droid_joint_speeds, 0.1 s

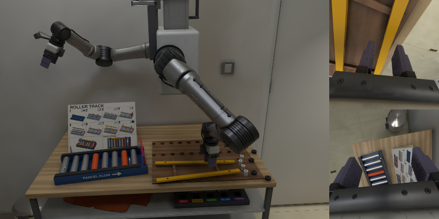R joints 77 18 -52 90 48 -107 52, 635 -90 540, 50 0 -87, 0 -100 0, 94. L joints -51 45 -66 127 -34 -72 -88, -145 179 89, 0 0 -100, -18 98 0, 35. Torso joints 520. Base. Camera 95 1270 810, -2 -93 -37, -100 4 -3

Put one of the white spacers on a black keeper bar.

[0.02, 0.00, 0.01, -0.01, 0.01, -0.01, -0.01, 0.00, 0.05, -0.01, -0.57, -0.50, -0.50, 0.08, 0.71, 0.63, -0.013, 0.000, 0.000, 0.00]
